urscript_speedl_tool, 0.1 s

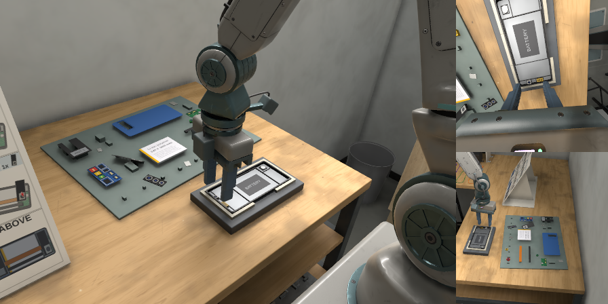R 12 422 515, 0 100 0, 58 0 -81, 43. Camera 479, 4 56 83, 100 -7 0

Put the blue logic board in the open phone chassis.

speedl(in_tool([-0.149, -0.167, -0.003, 0.00, 0.02, 1.17]), a=5)
rq_move(155)
